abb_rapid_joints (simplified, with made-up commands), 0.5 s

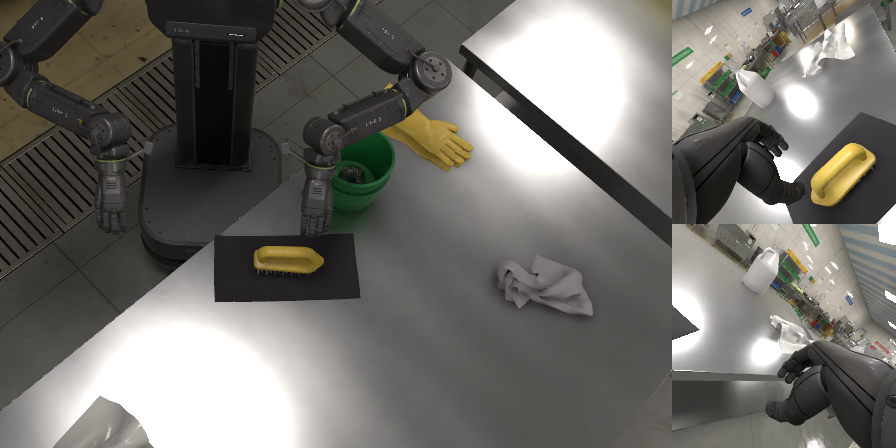R joints 30 48 -48 125 16 -72 55, 500 -169 161, 20 1 -98, 98 9 20, 32, tips 13 17 104, 18 62 105, 3 62 105, -11 62 102, -23 64 92. L joints 47 62 -56 125 38 -72 56, 497 225 203, 7 0 -100, -100 6 -7, 44, tips 13 -11 104, 17 -68 105, 3 -67 105, -10 -68 102, -23 -70 92. Torso joints 791. Camera 1313 61 1811, -45 13 -89, 1 99 13
T_ROB_R: MoveAbsJ [30.0,48.5,-47.9,124.9,15.9,-72.5,55.3], v10, fine, tool0;
T_ROB_R: g_MoveTo 31.8;
T_ROB_R: Set_thumb [12.5,17.3,104.2];
T_ROB_R: Set_index [17.5,61.5,105.3];
T_ROB_R: Set_middle [3.2,61.9,104.7];
T_ROB_R: Set_ring [-10.8,62.2,102.0];
T_ROB_R: Set_little [-23.1,63.5,91.9];
T_ROB_L: MoveAbsJ [46.6,61.7,-55.6,125.0,37.9,-72.1,56.3], v10, fine, tool0;
T_ROB_L: g_MoveTo 43.8;
T_ROB_L: Set_thumb [12.5,-11.2,104.0];
T_ROB_L: Set_index [17.2,-67.8,104.9];
T_ROB_L: Set_middle [3.1,-67.4,105.0];
T_ROB_L: Set_ring [-10.3,-67.9,102.3];
T_ROB_L: Set_little [-23.4,-69.9,91.7];
Set_torso [791.0];

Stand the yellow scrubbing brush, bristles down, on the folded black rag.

T_ROB_R: MoveAbsJ [30.0,48.4,-48.0,124.8,15.9,-72.5,55.2], v10, fine, tool0;
T_ROB_R: Set_thumb [12.6,17.1,104.2];
T_ROB_R: Set_index [17.5,61.3,105.3];
T_ROB_R: Set_middle [3.3,62.0,104.7];
T_ROB_R: Set_ring [-10.0,62.6,102.0];
T_ROB_R: Set_little [-23.0,63.7,91.9];
T_ROB_L: MoveAbsJ [47.3,65.9,-53.3,127.8,41.9,-70.8,54.6], v60, fine, tool0;
T_ROB_L: g_MoveTo 44.0;
T_ROB_L: Set_thumb [12.6,-11.3,104.0];
T_ROB_L: Set_index [17.2,-68.0,104.5];
T_ROB_L: Set_middle [3.2,-67.3,104.8];
T_ROB_L: Set_ring [-10.2,-68.5,102.5];
T_ROB_L: Set_little [-23.2,-70.8,91.4];
